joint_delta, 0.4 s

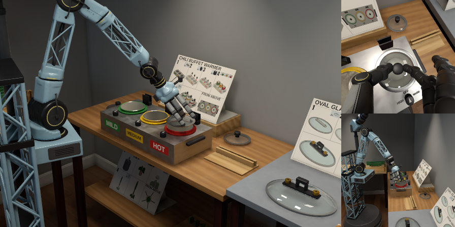R joints -20 13 -30 129 27 8 64, 671 -87 202, 52 -11 -84, -14 -99 5, 23, tips 0 -25 175, 30 95 176, 0 21 177, -30 100 175. Torso joints 463. Base. Camera -287 -1910 1066, 41 82 -39, 90 -44 0

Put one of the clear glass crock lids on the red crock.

R523505526505516490485485t500529486i500500500m500456475r500500500 B500500500
